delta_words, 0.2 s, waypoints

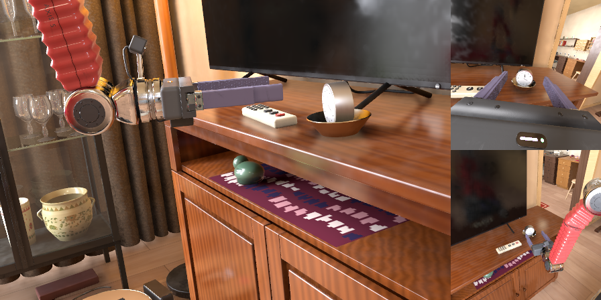R 54 115 793, 99 3 10, 10 0 -99, 99. Camera 1003, -3 25 97, 99 11 0

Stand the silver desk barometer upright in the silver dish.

done
